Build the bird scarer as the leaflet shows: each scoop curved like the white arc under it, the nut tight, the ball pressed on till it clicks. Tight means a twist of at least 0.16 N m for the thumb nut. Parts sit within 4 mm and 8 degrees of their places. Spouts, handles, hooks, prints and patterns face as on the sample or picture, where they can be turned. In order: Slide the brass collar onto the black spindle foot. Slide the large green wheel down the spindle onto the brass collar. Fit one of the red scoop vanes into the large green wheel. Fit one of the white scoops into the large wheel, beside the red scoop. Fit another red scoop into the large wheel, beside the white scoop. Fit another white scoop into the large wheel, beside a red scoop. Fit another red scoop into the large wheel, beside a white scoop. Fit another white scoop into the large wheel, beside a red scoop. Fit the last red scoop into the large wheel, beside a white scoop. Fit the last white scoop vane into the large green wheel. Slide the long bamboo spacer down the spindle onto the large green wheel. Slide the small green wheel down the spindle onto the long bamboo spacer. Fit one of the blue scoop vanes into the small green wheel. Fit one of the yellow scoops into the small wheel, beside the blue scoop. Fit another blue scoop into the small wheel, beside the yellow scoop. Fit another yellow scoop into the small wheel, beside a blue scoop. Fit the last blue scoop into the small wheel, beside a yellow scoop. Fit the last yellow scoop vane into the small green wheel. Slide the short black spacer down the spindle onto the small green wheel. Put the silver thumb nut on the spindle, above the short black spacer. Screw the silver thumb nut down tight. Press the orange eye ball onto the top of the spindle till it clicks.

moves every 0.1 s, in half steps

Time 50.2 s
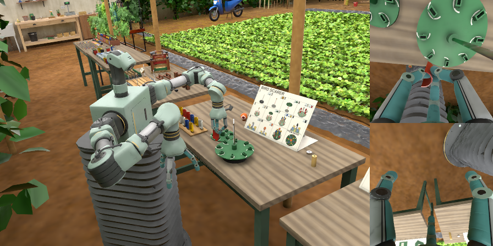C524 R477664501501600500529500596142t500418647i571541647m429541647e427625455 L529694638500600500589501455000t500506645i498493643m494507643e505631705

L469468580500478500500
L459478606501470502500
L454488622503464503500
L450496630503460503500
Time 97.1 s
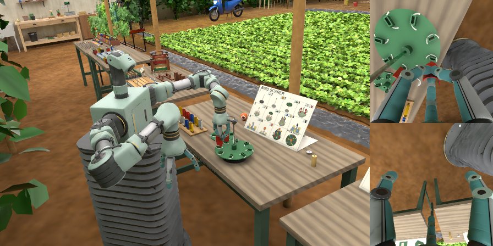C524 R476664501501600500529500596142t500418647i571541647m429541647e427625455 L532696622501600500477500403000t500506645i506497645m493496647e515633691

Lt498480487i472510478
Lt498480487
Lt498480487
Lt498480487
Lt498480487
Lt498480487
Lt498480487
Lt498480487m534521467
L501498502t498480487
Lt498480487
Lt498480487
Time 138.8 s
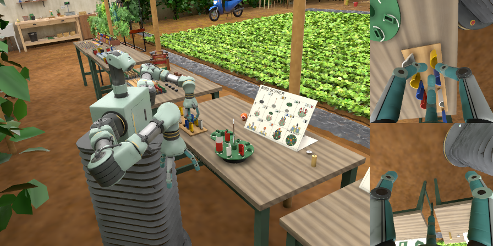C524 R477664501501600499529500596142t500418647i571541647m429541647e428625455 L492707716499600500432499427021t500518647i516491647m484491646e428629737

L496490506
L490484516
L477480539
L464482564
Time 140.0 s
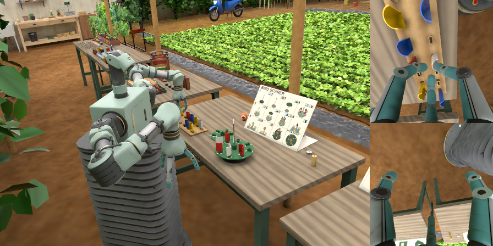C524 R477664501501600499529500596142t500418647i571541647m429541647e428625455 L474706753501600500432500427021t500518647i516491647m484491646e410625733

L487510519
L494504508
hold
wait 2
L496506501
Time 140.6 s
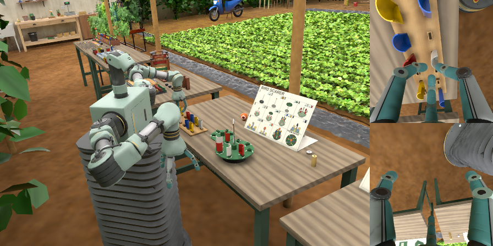C524 R477664501501600499529500596142t500418647i571541647m429541647e428625455 L473707755500600500432500427021t500518647i516491647m484491646e410625733

L497516503
L495530504500498500500
L497538503t500496500i496502500m503501500
L498538501t500495500i496503500m504502500
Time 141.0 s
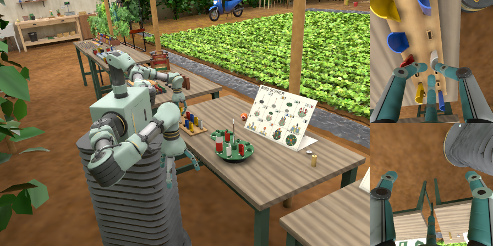C524 R477664501501600499529500596142t500418647i571541647m429541647e428625455 L472712755500600500432500426020t500518647i515491647m484491646e410627734

L500530500500500500500t500495500i495503500
L497518499t500495500i495503500m504502500
Lt500495500i495503500m504502500
L497500499t500495500i495503500
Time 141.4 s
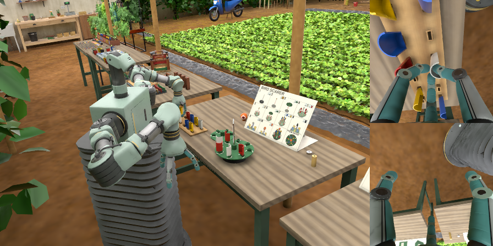C524 R477664501501600499529500596142t500418647i571541647m429541647e428625455 L473716756500600500432500426008t500511647i510494647m489493646e411629734

Li497502500m504502500
Lt500500499i500500499m504502500
Lt500501499m504502500
Lt500494497i492505496m505503497
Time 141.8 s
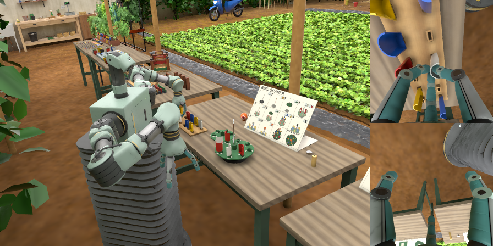C524 R477664501501600499529500596142t500418647i571541647m429541647e428625455 L473716755500600500432500426004t500511647i509494647m492495647e411629734

Lt500483492i480512488m515510489
Lt500475485i471517477m525515478
L497494499t500473482i470519473m528517474
L497486499e500500500
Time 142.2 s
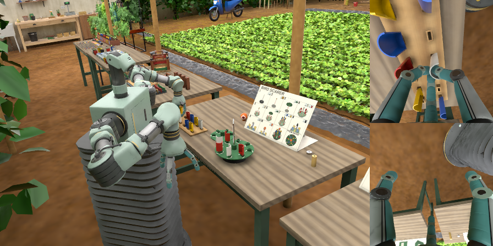C524 R477664501501600499529500596142t500418647i571541647m429541647e428625455 L472716755500600500432500426000t500508646i502495645m495496645e411629734

L498474501i475520476m526517476e497494499
L498456501t500475483i476520476e492484496
L499442498e490478495
L504434492
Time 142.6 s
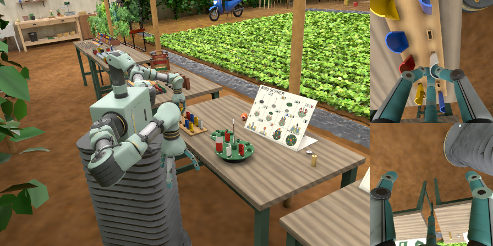C524 R477664501501600499529500596142t500418647i571541647m429541647e428625455 L473711756500600500432500426000t500508646i502495645m495496645e410627734

L514436485500498500500
L531442467500494500500
L553450449500490500500i477521476m526518476
L573460428500486500500e550494511
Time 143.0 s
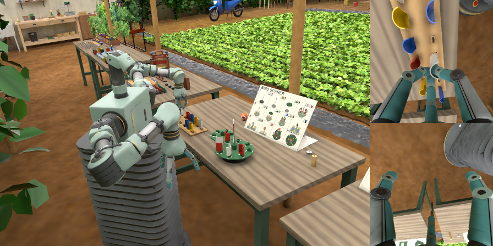C524 R477664501501600499529500596142t500418647i571541647m429541647e428625455 L477701751500600500434500425000t500508646i502495645m495496645e412622734

L588470414500484500500e564506515
L593478406500482500500e579514516
L597482405500482500500i477522476e589516515
L597482403500482500500e597520513
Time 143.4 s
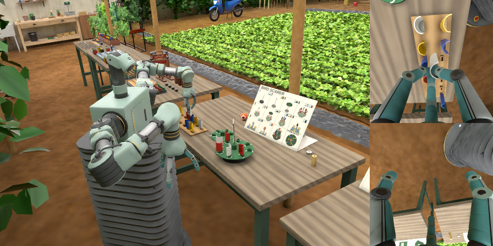C524 R477664501500600499529500596142t500418647i571541647m429541647e428625455 L493697737500600500442500418000t500508646i502495645m495497645e424624736

L597482403499482498500e604524508
L596482401499482498500e606526503
L594482402499482498500t499475483i478523476m525518476e613528497
L594482400500482500500e621532490
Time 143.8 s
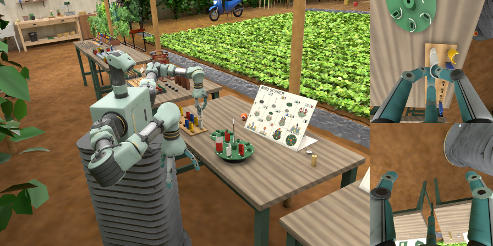C524 R477664501501600499529500596142t500418647i571541647m429541647e428626455 L510694720500600501451501413000t500508646i502496645m495497645e442628737

L594482400498482501500e623540485
L593482398500482500500
L591482399499482498500
L590482397499482498500t499474483i479523477m525518477
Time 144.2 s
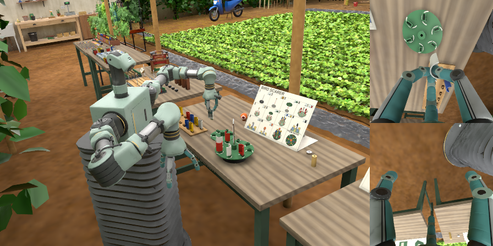C524 R477664501501600499529500596142t500418647i571541647m429541647e428625455 L526692703500600500461500408000t500508646i502496645m495497645e462634734

L588482396499480498500
L587482394500480500500t499474482
L585482392500482500500
L582482391500482500500t499474482i480524477m524517477
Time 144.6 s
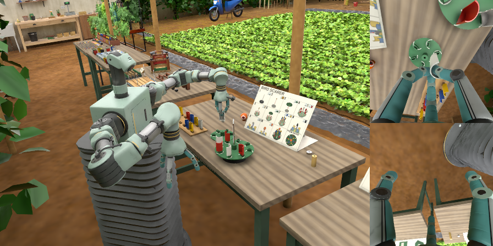C524 R477664501501600499529500596142t500418647i571541647m429541647e427625455 L541689686500600500471500404000t500508646i502496645m495497645e483640724

L580480390499482498500t499474482
L577480387499482498500t499474482
L571482384499482498500t499474482m523517478
L561482379500482500500t499474482i481524478
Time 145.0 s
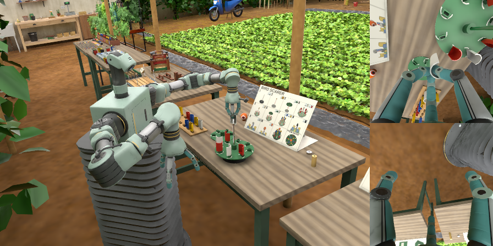C524 R477664501501600499529500596142t500418647i571541647m429541647e427625455 L555686667500600500482500402000t500508646i502496645m495497644e501642710

L554482375502482499500t499474482
L544486370502482499500t498474482m523518479
L536494371499482498500t498474482
L528508379499484498500t498474482m522518479
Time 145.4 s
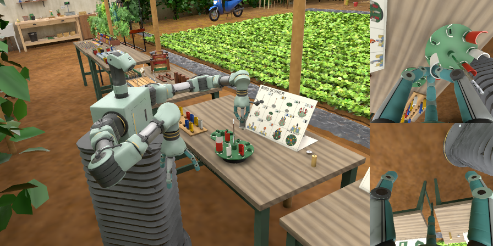C524 R477664501501600499529500596142t500418647i571541647m429541647e427625455 L564684645500600500492500400000t500508646i502496645m495497645e514641692

L524522393499486498500t498473482i482525478e542504415
L518540419500490500500t498473481e530510431
L512550441t498473481e519518450
L506548467t498473481
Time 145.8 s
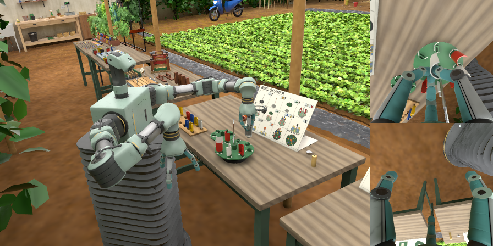C524 R477664501501600500529500596142t500418647i571541647m429541647e427625455 L568690629499600500499500400000t500508646i502496645m495497644e520643680

L501540485499498498500t498473482m522518480
L499524498t498473482i483525479
Lt498473481m521518480
Lt498473481
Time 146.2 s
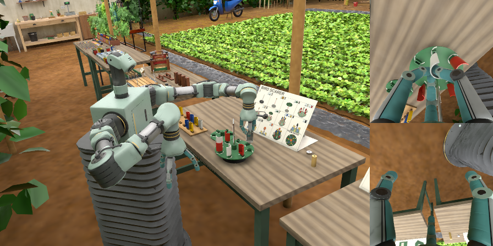C524 R477664501501600500529500596142t500418647i571541647m429541647e427625455 L568696627500600500500500400000t500508646i502496645m495497645e520646679

Lt498473481
Lt498473481i484526479
Lt498473481
Lt498473481
Lt498473481m520518481
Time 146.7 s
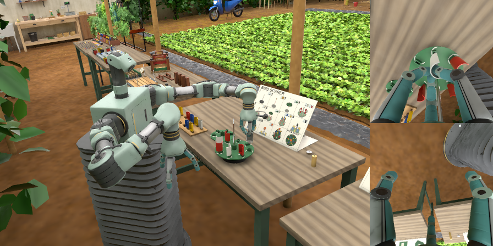C524 R477664501501600500529500596142t500418647i571541647m429541647e427625455 L568696628500600500500500400000t500508646i502496645m495497645e520646679

Lt498473481
Lt498473481i485526480
Lt498473481
Lt498473481
Lt498473481
Lt498472481
Lt498472480
Lt498472480
Lt498472480m519518481
Lt498472480
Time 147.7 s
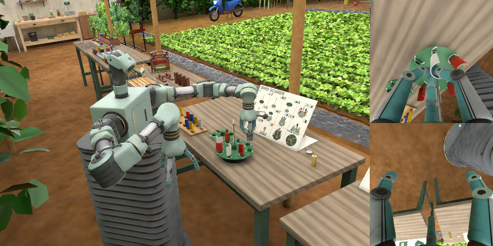C524 R477664501501600500529500596142t500418647i571541647m429541647e427625455 L568696628500600500500500400000t500509646i503497645m495497645e520646679

Lt498472481i486526481
Lt498472481
L496502501500502500500t498472481
L495512497t498472480m519519482
L492526496501504497500t498472480
L494538494t498472480
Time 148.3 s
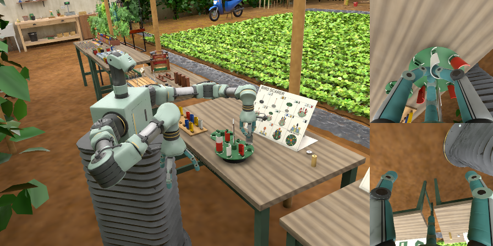C524 R477664501501600500529500596142t500418647i571541647m429541647e427625455 L568699627501600501499501400000t500509646i503497645m495497645e520647679

L494542496t498472480i486525481
L495540497t498472480
L497532499t498472480m518519482
L498530501t498472480
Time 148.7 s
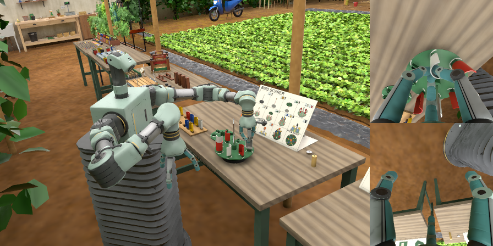C524 R477664501501600500529500596142t500418647i571541647m429541647e427625455 L567705626501600501498501400000t500509646i503497645m495497645e520652679

L498526501t498472480i486525482
L496530501t498472480
L498528501t498472480
Lt498472480i487525482m518520482
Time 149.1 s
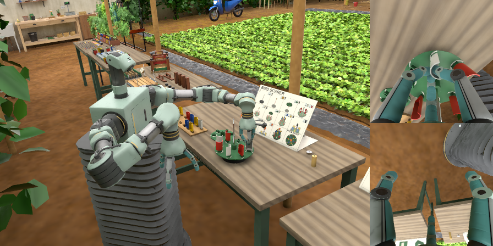C524 R476664501501600500529500596142t500418647i571541647m429541647e427625455 L567708626502600500498500400000t500508646i503497645m495497645e519654678

Lt498472480
Lt498472480
Lt498472480
Lt498472480
L497512503t500474483i473517474m526515476
L497506503
L497500503
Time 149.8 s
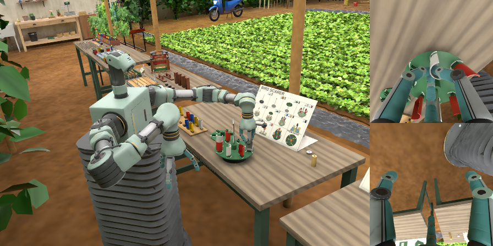C524 R476664501501600500529500596142t500418647i571541647m429541647e427625455 L567708626502600500498500400000t500508646i502495645m496496644e519654678

L497492503
L497490503t500487493i486511489m514509490
Lt500501500i500501500m501500500
Lt500502500i501500500m499499500
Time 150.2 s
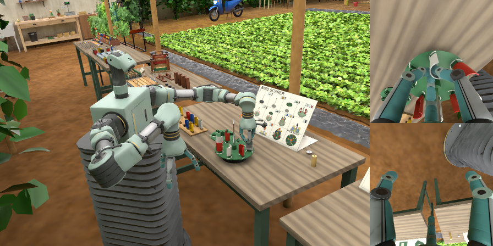C524 R477664501501600500529500596142t500418647i571541647m429541647e427625455 L567707626501600501498501400000t500509646i502495645m495496645e519653679

Lt500503500i503499500m498499500
Lt500503499i504499499m497499499
Lt500505500i509497500m495498500
Lt500505500i508498501m495498501
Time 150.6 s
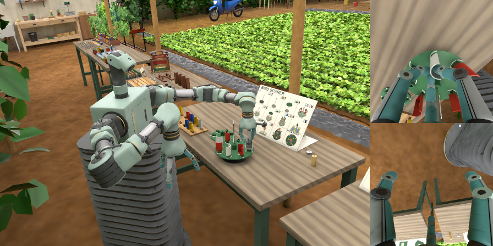C524 R477664501501600500529500596142t500418647i571541647m429541647e427625455 L567707626501600501498501400006t500513646i507493645m492494645e519653679

Lt500503500i507499501m495498501
Lt500501500m497499501
hold
L498490501m499500501
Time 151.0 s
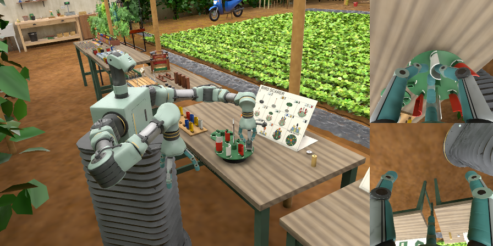C524 R477664501501600500529500596142t500418647i571541647m429541647e427625455 L567707626501600501498501400015t500516646i513492646m487492646e519653679

L498480501
L498466507
L495454516
L494450540500498500500t500502500i502499500m498499500
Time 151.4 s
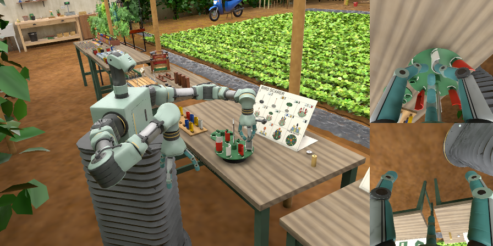C524 R477664501501600500529500596142t500418647i571541647m429541647e427625455 L567702628501600501498501400016t500516646i513492646m486492647e520650679

L491454568500494500500
L488464599500488500500e471484566
L481478622500484500500e458494583
L475488635500482500500
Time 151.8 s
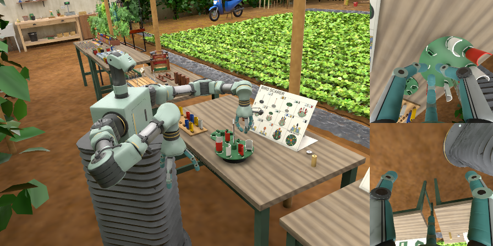C524 R477664501501600500529500596142t500418647i571541647m429541647e427625455 L565696644502600501505501400020t500518646i515491646m485491647e515646690

L465494638500482500500
L456494636498482501500
L449494633498484501500
L442494631500484500500
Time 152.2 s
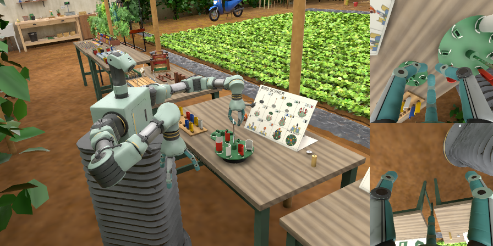C524 R477664501501600500529500596142t500418647i571541647m429541647e427625455 L558696667501600500515500401020t500518646i515491646m485491647e503645707

L434496627501484502500
L429494624501482502500
L427494623501482502500
L423494620500482500500
